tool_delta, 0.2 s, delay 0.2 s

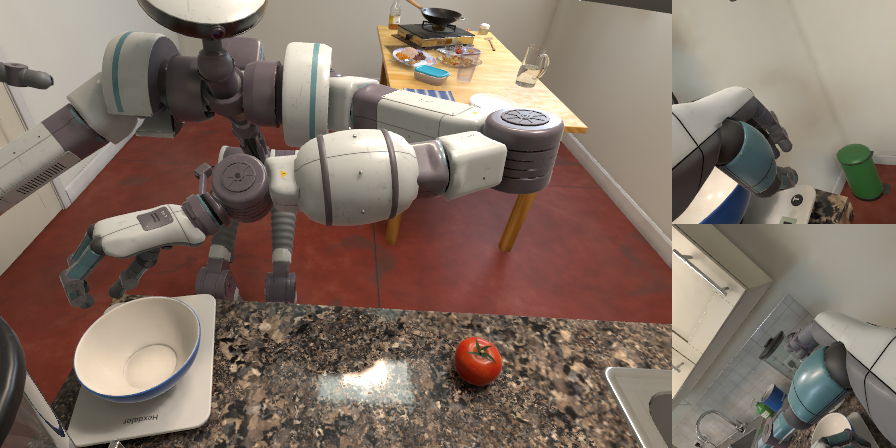R -378 186 424, 95 8 -31, -30 -11 -95, 119, tips 21 -14 152, 30 130 154, 6 130 155. L -317 463 395, -52 82 -24, 61 55 57, 24, tips 21 -35 154, 30 -80 155, 6 -80 155. Camera 1453, 3 63 77, 100 -5 0

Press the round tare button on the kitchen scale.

R501500499500500500500 L489510516501501499501t500500500i500500500m500500500
